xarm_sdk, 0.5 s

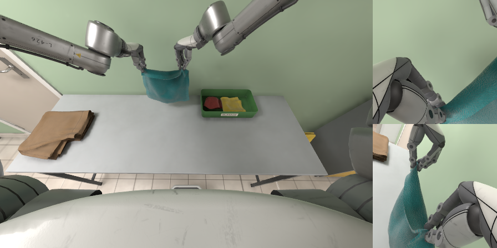R 682 20 1141, 4 8 -100, 52 85 9, 0, tips 17 43 134, 25 58 137, 6 49 134, -11 51 131. L 684 213 1133, 17 -3 -98, -96 20 -18, 0, tips 16 -37 135, 24 -53 135, 8 -55 137, -12 -52 132. Base. Head 0 57. Camera 127 1 1496, 54 0 -84, 0 -100 0
right.set_servo_cartesian([681.6, 19.5, 1141.3, 175.1, -0.3, 148.6])
right.set_gripper_position(0)
right.move_thumb(17.3, 43.5, 134.5)
right.move_index(25.1, 57.6, 136.6)
right.move_middle(5.5, 49.0, 133.7)
right.move_ring(-11.1, 51.2, 131.2)
left.set_servo_cartesian([683.5, 212.8, 1133.3, -169.9, 0.0, -101.5])
left.set_gripper_position(4)
left.move_thumb(16.3, -37.4, 135.5)
left.move_index(23.9, -52.8, 135.2)
left.move_middle(7.6, -55.4, 136.6)
left.move_ring(-11.5, -51.7, 131.6)
base.move(0.0, 0.0, 0.0)
head.move(0.0, 57.2)

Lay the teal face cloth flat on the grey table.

right.set_servo_cartesian([681.5, 19.6, 1141.4, 175.1, -0.3, 148.6])
right.move_thumb(20.1, 65.3, 125.8)
right.move_index(21.6, 40.7, 130.2)
right.move_middle(5.5, 47.0, 132.7)
right.move_ring(-11.1, 51.8, 131.3)
left.set_servo_cartesian([683.4, 212.9, 1133.4, -169.9, 0.0, -101.5])
left.set_gripper_position(0)
left.move_thumb(19.1, -62.3, 126.3)
left.move_index(21.7, -40.5, 130.5)
left.move_middle(6.3, -46.9, 132.2)
left.move_ring(-11.5, -51.6, 131.6)
base.move(0.0, -0.1, 0.0)
head.move(0.1, 57.2)
